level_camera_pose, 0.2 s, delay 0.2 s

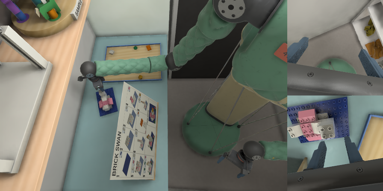R -369 916 484, 0 100 0, -35 0 94, 40. L 372 1060 -1, -32 86 -39, -78 0 63, 110. Base. Camera 1049, -10 91 41, 99 11 0
R408729371500600500465500594040 L593765250468586461422500563110 B500500500

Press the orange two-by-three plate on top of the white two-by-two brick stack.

R423730391500600500438500579034
